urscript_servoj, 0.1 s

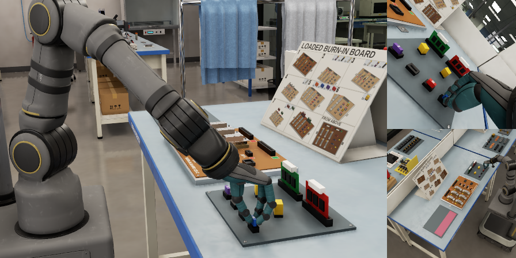R joints 33 9 -15 118 58 37 -90, 411 -242 830, 7 0 -100, 100 -1 7, 1, tips 13 33 104, 17 46 105, 3 46 105. Torso joints 395. Base. Camera 143 -912 1185, 23 94 -26, 97 -25 -3
servoj([0.5789, 0.1601, -0.2641, 2.0590, 1.0132, 0.6502, -1.5699])
rq_move(253)
set_thumb([0.013, 0.033, 0.104])
set_index([0.017, 0.046, 0.105])
set_middle([0.003, 0.046, 0.105])
set_torso([0.395])
set_base([0.000, 0.000, 0.0000])

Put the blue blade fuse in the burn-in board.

servoj([0.5563, 0.1051, -0.2712, 2.0424, 0.9222, 0.6743, -1.4588])
rq_move(255)
set_thumb([0.015, 0.047, 0.098])
set_index([0.017, 0.037, 0.102])
set_middle([0.003, 0.040, 0.103])
